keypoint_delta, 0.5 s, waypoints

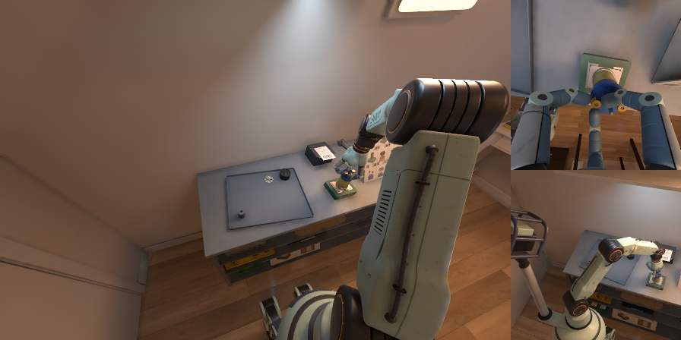R 408 585 503, 1 100 1, 100 -1 -6, 19, tips 0 -17 132, 13 10 131, -17 8 133. Base. Camera 1515, 0 74 67, 100 0 0

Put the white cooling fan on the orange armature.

R500466500495500500504500500t500498500i504500501m500501499 B500500500
